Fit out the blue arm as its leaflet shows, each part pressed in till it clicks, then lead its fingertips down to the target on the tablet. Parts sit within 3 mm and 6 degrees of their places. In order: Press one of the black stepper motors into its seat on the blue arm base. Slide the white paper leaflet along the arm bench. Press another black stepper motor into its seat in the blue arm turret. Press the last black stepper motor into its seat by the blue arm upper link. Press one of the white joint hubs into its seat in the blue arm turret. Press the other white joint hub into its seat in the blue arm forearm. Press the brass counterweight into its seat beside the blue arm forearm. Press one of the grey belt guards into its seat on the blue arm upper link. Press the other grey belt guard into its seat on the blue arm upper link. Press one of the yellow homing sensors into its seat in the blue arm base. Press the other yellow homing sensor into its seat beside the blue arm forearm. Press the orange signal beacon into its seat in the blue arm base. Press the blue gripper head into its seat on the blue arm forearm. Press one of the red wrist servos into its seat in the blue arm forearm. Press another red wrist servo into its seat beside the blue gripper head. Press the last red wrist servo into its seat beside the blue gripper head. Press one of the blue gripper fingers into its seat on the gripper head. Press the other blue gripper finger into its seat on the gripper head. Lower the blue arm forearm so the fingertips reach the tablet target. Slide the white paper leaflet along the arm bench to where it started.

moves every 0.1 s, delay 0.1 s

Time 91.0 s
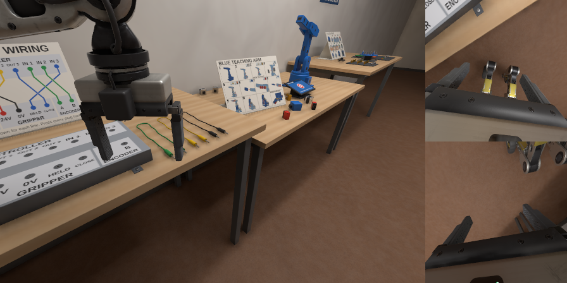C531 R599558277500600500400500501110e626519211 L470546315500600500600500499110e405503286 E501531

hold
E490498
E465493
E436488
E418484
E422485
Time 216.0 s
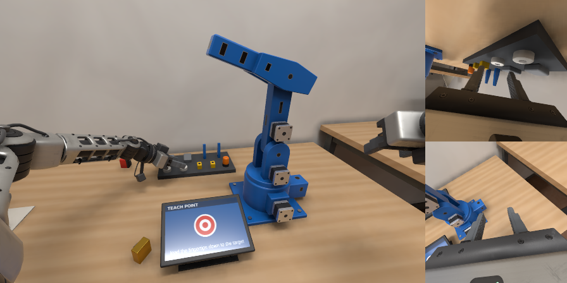C525 R585543334520566572597498475049e608512231 L467597410563558552436500577051e410538320 E535525

L506509505
hold
hold
L500500500500500500469
hold
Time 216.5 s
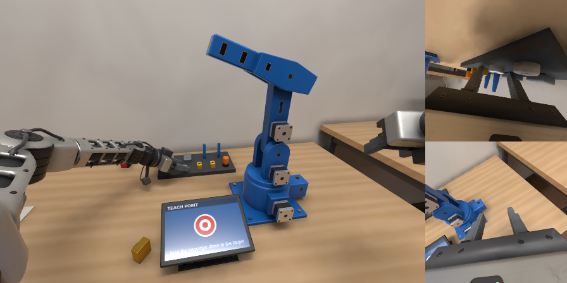C525 R585543334520566572597498475049e608512231 L470603413564557552437500578051e413541323 E535525

hold
hold
hold
L500498500
L500495500
L500494500
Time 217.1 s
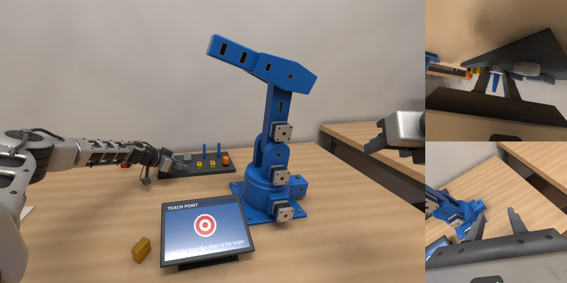C525 R585543334520566572597498475049e608512231 L470603413564557552437500578030e413541323 E535525

L500493500
L499492500
L499492500
L500495499
hold
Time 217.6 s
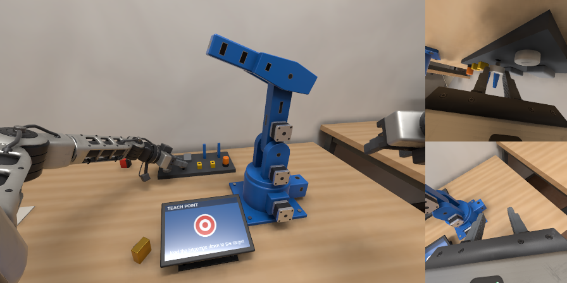C525 R585543334520566572597498475049e608512231 L470599413564557552437500577030e412539322 E535525

L500500500
hold
L501499499
L502492494500504501500
L503484486502509501500
L508477471504516502500
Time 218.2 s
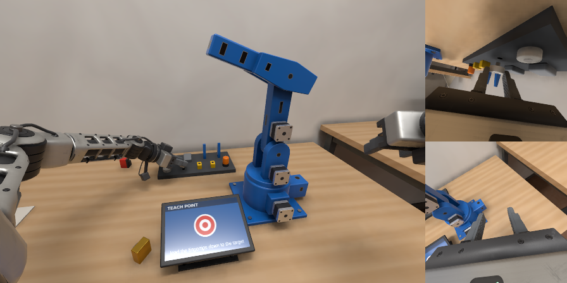C525 R585543334520566572597498475049e608512231 L471598412564557552437500578030e411538321 E535525

L513473456506523504500
L518473445508528507500
L522474441510531511500
L525478442513530515500
L527481446515527519500
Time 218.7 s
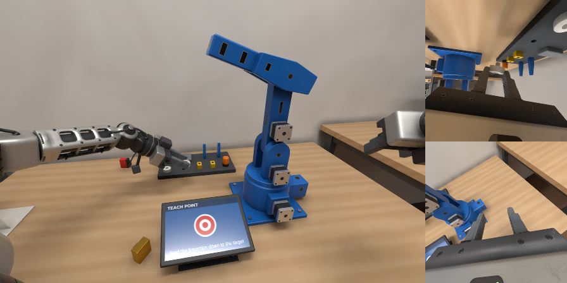C525 R585543334520566572597498475049e608512231 L478584389575560528477484596030e401537312 E535525

L528484451517524521500
L530485456518522522500
L532486462520519523500
L534486467522517523500e521480519
L538486471523515523500
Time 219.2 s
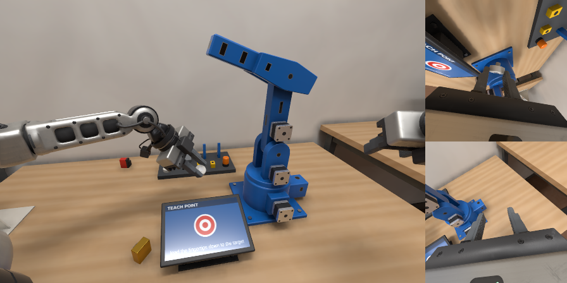C525 R585543334520566572597498475049e608512231 L494575364557579522529456585030e402534313 E535525

L541485475524514522500
L547485479526513521500
L553484482527513519500
L559484486527513516500e577462519
L561485491525513513500e578467509
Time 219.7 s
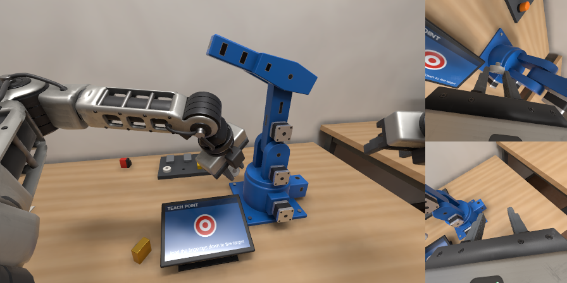C525 R585543334520566572597497475049e608512231 L517567351533581548568444548030e427517327 E535525

L558488498519512511500
L550493504512511508500
L533496511505508505500
L517499515501504503500
L506500511
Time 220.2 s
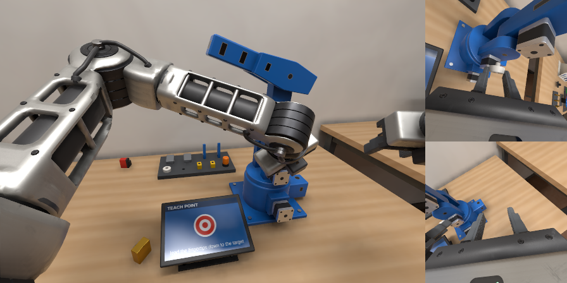C525 R585543334520566572597498475049e608512231 L544562351530570565584449516030e458507329 E535525

hold
L500500501
hold
hold
L499501502499500500500
L499501505
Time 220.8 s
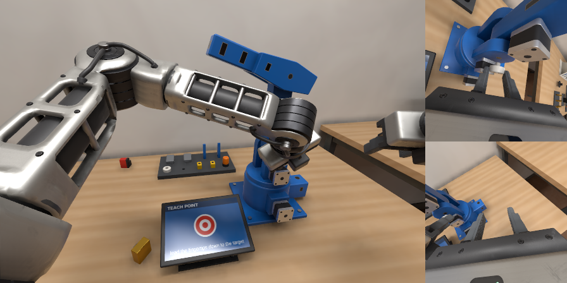C525 R585543334520566572597498475049e608512231 L546562354530570564585450516030e460508329 E535525

L499501506499501500500
L499500505
L498500505
L498500506
L499500506
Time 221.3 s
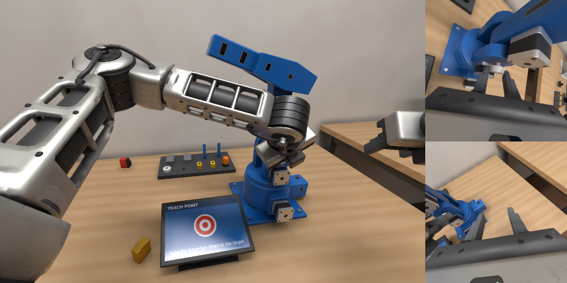C525 R585543334520566572597498475049e608512231 L545562356530571563585450515030e458509330 E535525

L499500507500499500500
L499501506
L499501504
hold
hold
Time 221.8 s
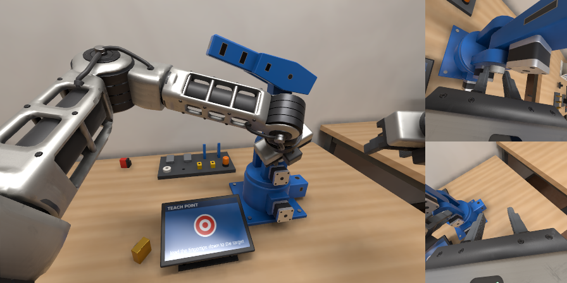C525 R585543334520566572597498475049e608512231 L545562359530571563585450516030e457509330 E535525

L499501506
L498501510
L498501513
L497501515
L498501511
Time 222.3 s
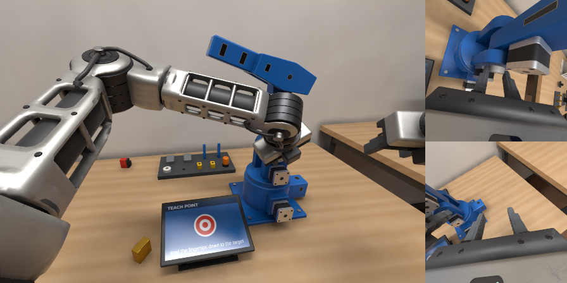C525 R585543334520566573597498475049e608512232 L545562360531572562585450516030e457509331 E535525

L499501507
L499501506
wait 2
L499501503
L500501500
L500501499
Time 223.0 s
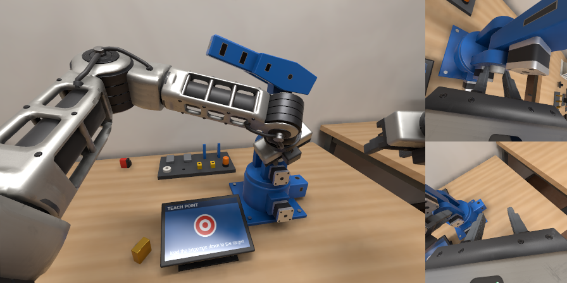C525 R585543334520566572597498475049e608512231 L545562359531572563585450515030e457509330 E535525

hold
L500501499
hold
L500501499499500500510
L500501499499500500508
hold
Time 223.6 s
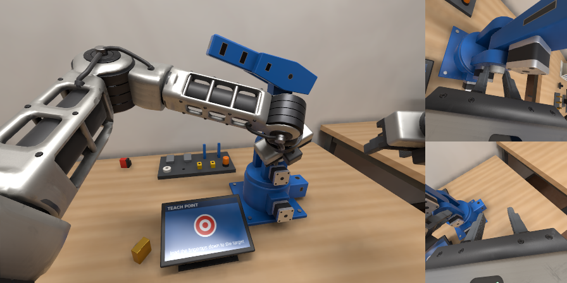C525 R585543334520566572597498475049e608512231 L545562359530571563585450516030e458509330 E535525

hold
L500499498
L500497492
L499495485500499499500
L493494481498497499500e497491497
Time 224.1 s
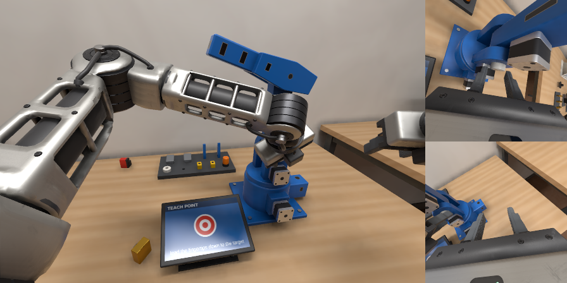C525 R585543334520566572597498475049e608512231 L545561356530572563585450516038e458509330 E535525

L485495482495495498500
L471499490491491495500
L458505499487486493503
L448510509484483490500
L444513516483482487500
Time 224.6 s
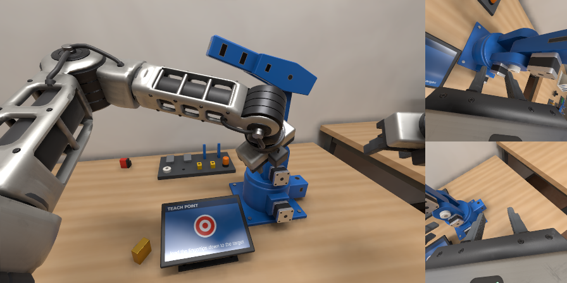C525 R585544334520566572597498475049e608512231 L530562351527578556576447538041e447509330 E535525

L444516521482481484500
L446517524482480483503e440530482
L449517527483480482500e445529477
L450516530483480481500
L451517532484479480500
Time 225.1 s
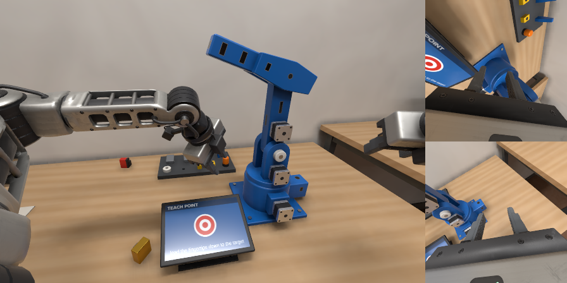C525 R585543334520566572597498475049e608512231 L504569362534584542543446573044e415524322 E535525

L452517534485479480504
L454517535486478480500
L455517537487478481500
L455518538487478482500
L455519539488477483500
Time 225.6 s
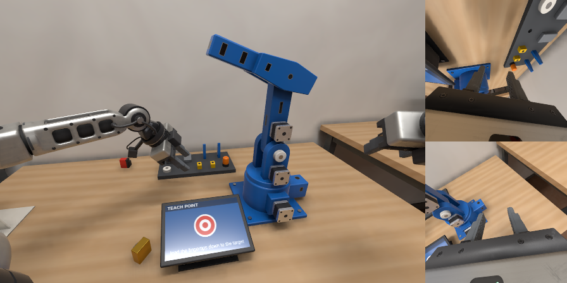C525 R585543334520566572597498475049e608512231 L479578380550579535492464593048e399536310 E535525

L456521540489476484500
L459522540489477485503
L464523536490479487500
L471522531492482490500
L482520523495488494500
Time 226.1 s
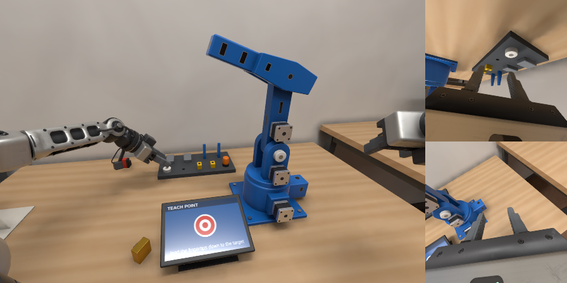C525 R585543334520566572597498475049e608512231 L455590402556571542444495583051e400537311 E535525

L492516515497493497500e511498511
L498509507e506498507
L500503502500499500500e501499502
Le499500500
hold
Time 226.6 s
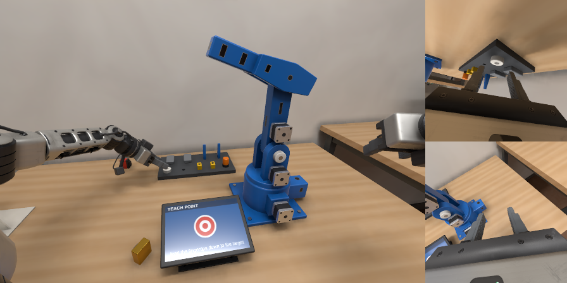C525 R585544334520566572597498475049e608512231 L451597408555570545437500577051e405538316 E535525

L501501501
L504507503
L508513505
L509516506500499501500
L507515506
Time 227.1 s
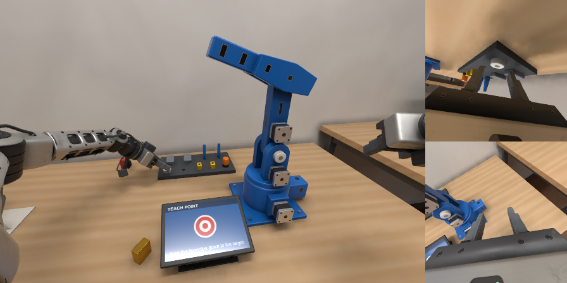C525 R585544334520566572597498475049e608512231 L453600409555571545437500577051e407538318 E535525

L504510503
hold
hold
L500499500500500500469
hold
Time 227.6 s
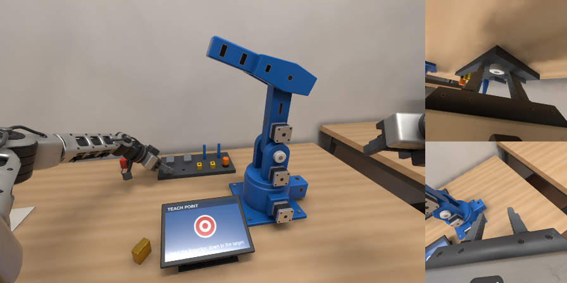C525 R585544334520566572597498475049e608512231 L455604410554571545436500577051e409539320 E535525

hold
hold
hold
L500498500
L500496500
L500494500
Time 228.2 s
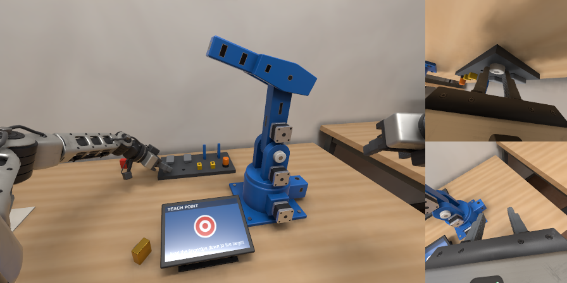C525 R585544334520566572597498475049e608512231 L455603410554571545436500577030e409539320 E535525

L500493500
L500492500
L500492500
L500495500
hold
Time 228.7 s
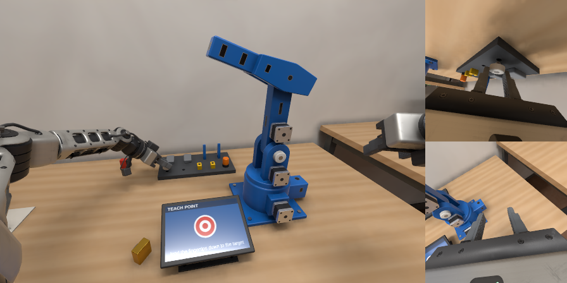C525 R585544334520566572597498475049e608512231 L455599410554571545436500577030e408538319 E535525

hold
L505492496502503500500
L511484491504507501500
L520476481508512504500
L529472473511517507500
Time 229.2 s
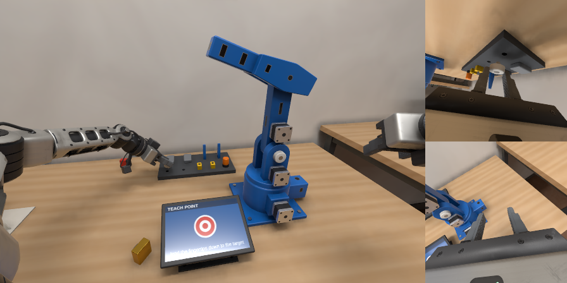C525 R585544334520566572597498475049e608512231 L458595408556570544441496581030e407537318 E535525

L536467467513520509500
L539466464514522512500
L540465463515521514500
L540465464515520516500
L540465465516519518500
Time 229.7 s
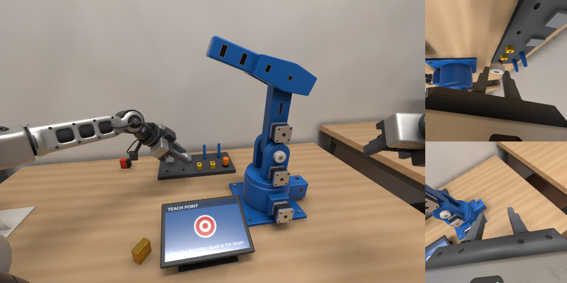C525 R585544334520566572597498475049e608512231 L478577389557571541478464591030e400536311 E535525

L541465466516518519500e512485510
L541464468516517520500e518477515
L540463470517516520500e524472517
L540463471518514520500e530469518
L541462472518513520500e537464518
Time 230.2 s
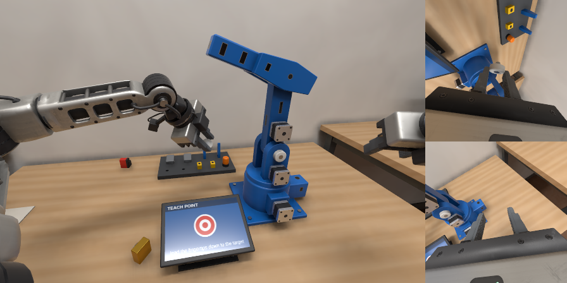C525 R585543334520566572597498475049e608512231 L499557372544576548524438575030e407526317 E535525

L542460474518512519500e543458514
L543459476518511518500e547456509
L543458477518510516500e549458504
L544458479518509514500e550460498
L545457481518509513500e550463493
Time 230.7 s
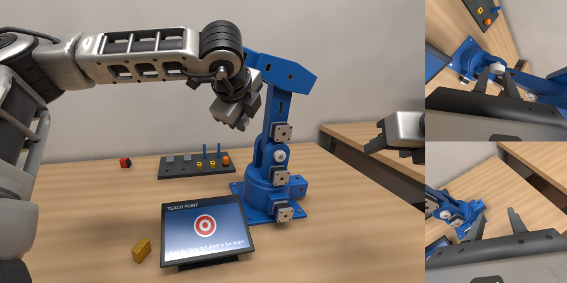C525 R585543334520566572597498475049e608512231 L522535359531569565558432544030e430505324 E535525

L545456484518510511500e547467489
L542460489515509508500
L537466495511508506500
L526476503507506504500
L514486509
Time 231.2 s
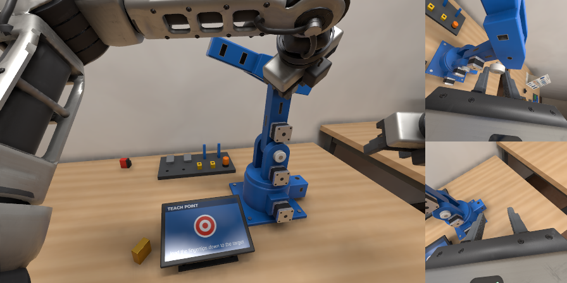C525 R585544334520566572597498475049e608512231 L544515353531555577575435516030e454490319 E535525

L505494508
L501498503500501500500
hold
hold
hold
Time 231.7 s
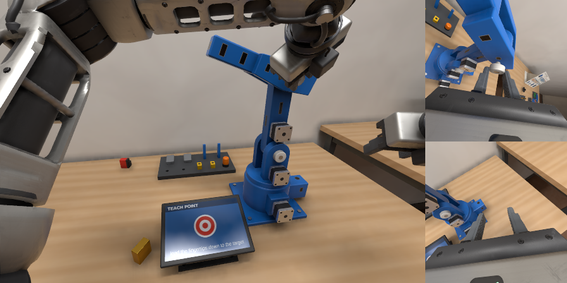C525 R585544334520566572597498475049e608512231 L546512356532554577575436514030e456489318 E535525

L499501502
L499501505
L499501506
L499500506
L498500506
L498500506
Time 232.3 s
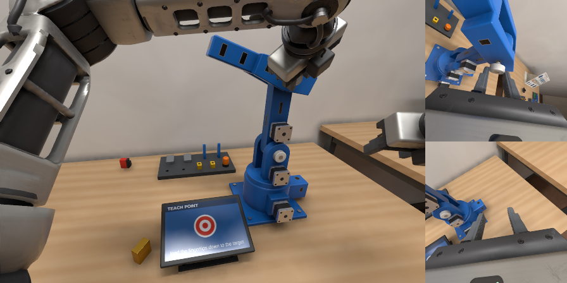C525 R585544334520566572597498475049e608512231 L545513358532554577575436514030e456490319 E535525

L499500505
L499500505
L499500504
hold
hold
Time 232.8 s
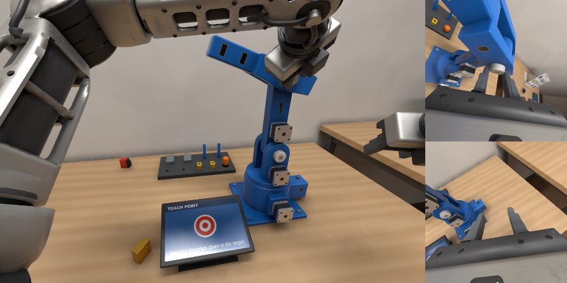C525 R585544334520566572597498475049e608512231 L545512360532554577575436514030e455491319 E535525

L499500505
L498500509
L498500512
L497500514
L498500510
L499500506
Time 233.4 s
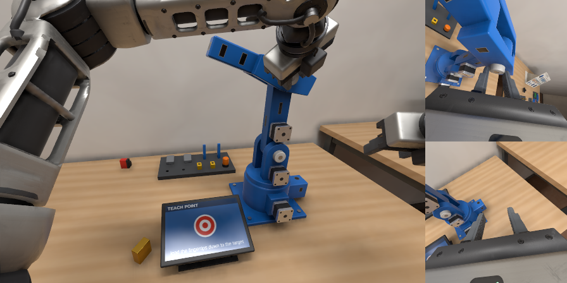C525 R585543334520566573597498475049e608512232 L545513361533556576576436514030e455491320 E535525

L499500505
hold
hold
L499500502
L500500499
L500500498
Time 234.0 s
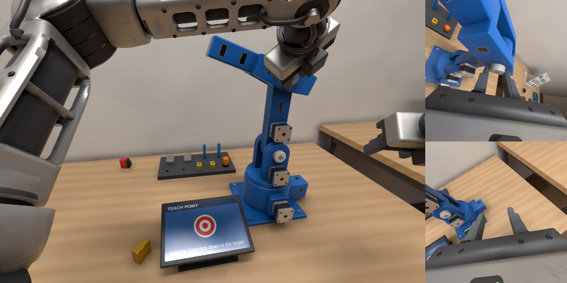C525 R585544334520566572597498475049e608512231 L545512360533555577575436514030e455491320 E535525

hold
hold
L500500498500500500510
L500500498500500500508
hold
hold
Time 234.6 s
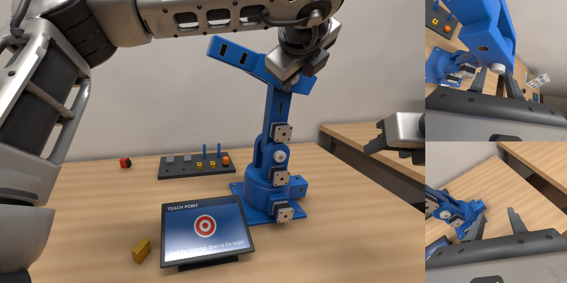C525 R585544334520566572597498475049e608512231 L545513360532554577576436514038e455491319 E535525

R496501499501499500500 L500499495
R489502496503498499500 L499497487
R481505492506498499500 L497494481499501499500
R474508488509499500500 L494492479498503497500
R472510486512499502500 L488496477494505498500
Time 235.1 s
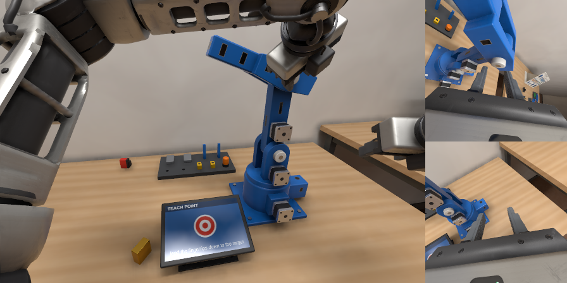C525 R580545332519562576597498477049e609513230 L544511355533555577575436514038e455490318 E535525

R473509487515501505500 L482504471488506501500e478500498
R479503491517503509500 L481508469486506504500e481500497
R487496496519504511500 L484509473489504505500
R496492501517505510500 L490507482494502505500
R502492503512505508500 L496504492
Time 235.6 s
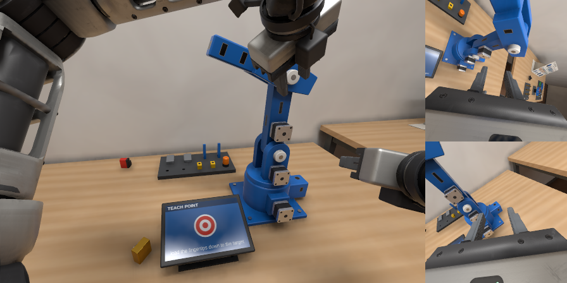C525 R568547327516541590596515476049e613521229 L536512341538567563578440518038e446489317 E535525

R503494503507504505500 L499501498499500501500
R502498501503502502500
hold
hold
hold
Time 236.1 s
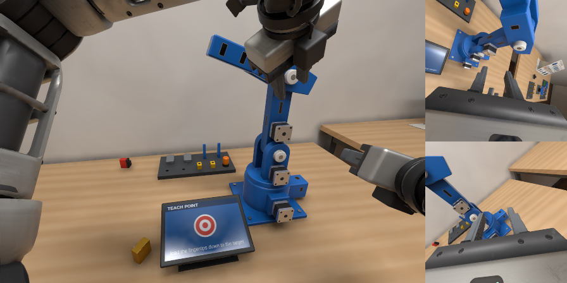C525 R569544328518531593593526473049e613525229 L535513339536570561579442519038e445489317 E535525

B500500503
B500500514
B500500529
R499499501 L499500501 B500500544
L498500501 B500500556
R499500501 B500500565
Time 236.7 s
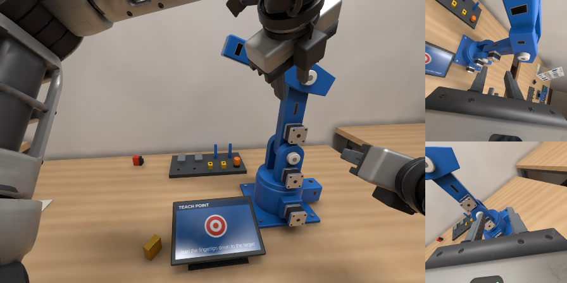C525 R569544328518531593593526473049e613525229 L535513339536570562579442519038e445489317 E535525

B500500571
B500500574
R499500500 B500500573
B500500568
B500500560
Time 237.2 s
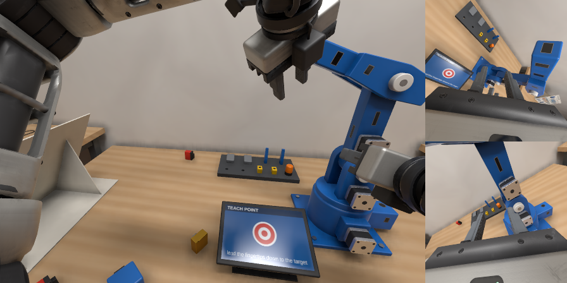C525 R569544328518531593593526473049e613525229 L535513339537570561579442519038e445489317 E535525

B500500549
R501500499 B500500536
B500500521
L501500500
R502500499 L502500500
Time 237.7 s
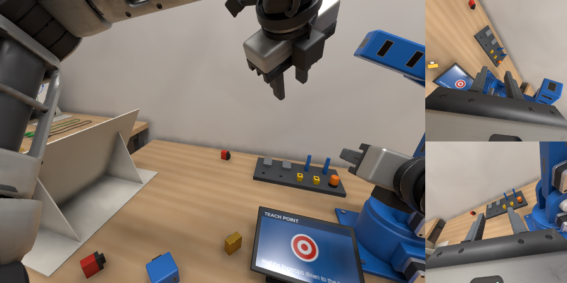C525 R569544328518531593593526473049e613525229 L535513339537570561579442518038e445489317 E535525

hold
R500500500
hold
hold
hold
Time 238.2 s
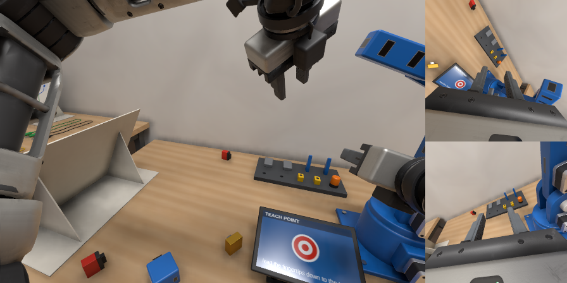C525 R569544328518531593593526473049e613525229 L535513339536570562579442519038e445489317 E535525

E495501
E474506
E447513
E426519
E427519
E449513
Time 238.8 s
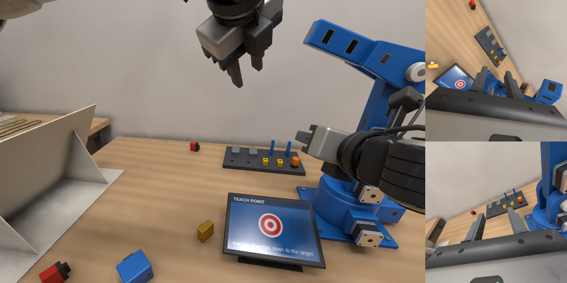C528 R546543341498531595596526494049e610524254 L510512344522570568574442535038e427488304 E523528

hold
hold
hold
hold
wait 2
R497504500498501504500
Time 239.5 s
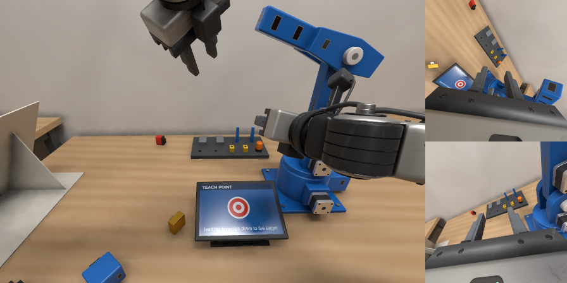C530 R531542346485531594596526507049e606523268 L495511345513570570568442545038e418487294 E515530

R493508499495502509500
R488514498491503515500
R484518498488505520500
R481523497485507524500
R479524495483508526503
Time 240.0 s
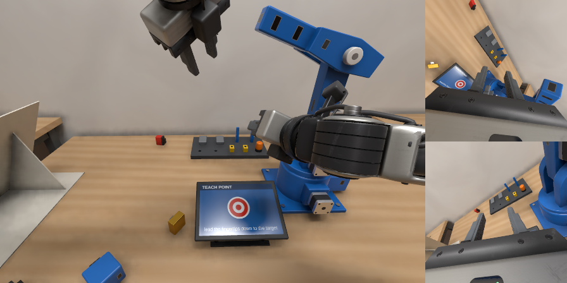C530 R526548345483539591589546498049e603527271 L495511345513570570568442545038e418487294 E515530

R477525493482509526500
R476524493481510525500
R475524492480511524500
R475524491480512523500
R475524489479512522500
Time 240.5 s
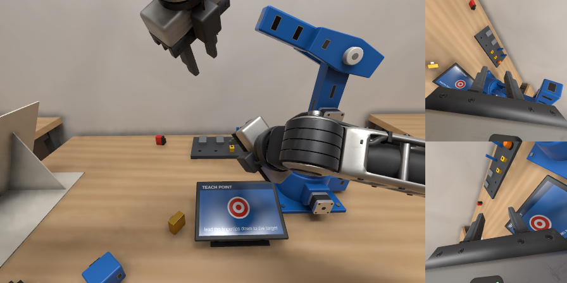C530 R514561342475558578556574463052e596538278 L495511345513570570568442545038e418487294 E515530

R474523488478513521503
R474523487477514519500
R473523486477515517500
R472522485476516516500e475513509
R472521484475517514500
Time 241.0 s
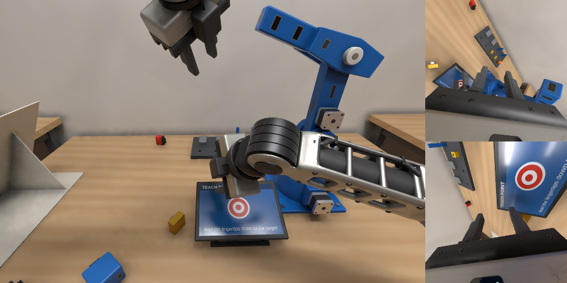C530 R500573335467575557515564425055e585548283 L495511345513570570568442545038e418487294 E515530

R473521484475517511500
R473521484475518509503
R474520485475520506500
R477520486476522503500
R482518491479522499500
